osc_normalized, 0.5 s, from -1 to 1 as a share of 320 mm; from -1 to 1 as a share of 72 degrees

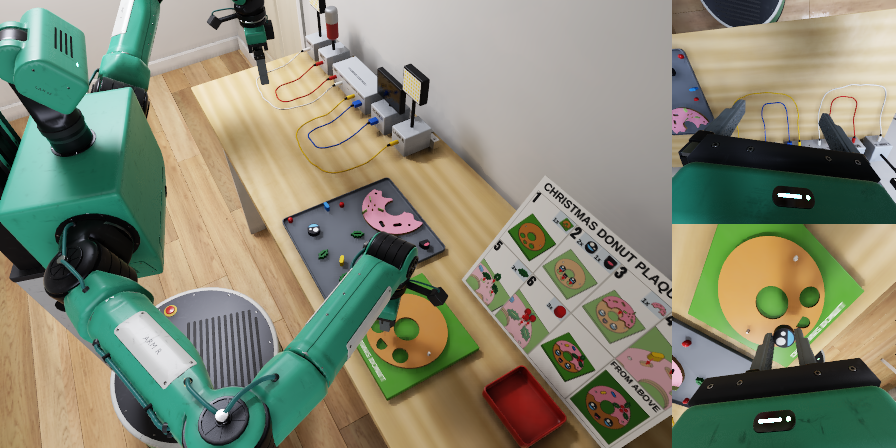R 571 -327 74, 0 -1 -100, -47 -88 1, 31. L 421 353 260, 0 0 -100, 0 100 0, 110. Base. Camera 425 -756 925, 9 63 -77, 98 -20 -6

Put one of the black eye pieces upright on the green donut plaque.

[0.031, -0.168, -0.040, -0.003, 0.001, -0.421, 0.64, 0.000, -0.001, 0.000, 0.000, 0.000, 0.000, -1.00, 0.000, 0.000, 0.000]
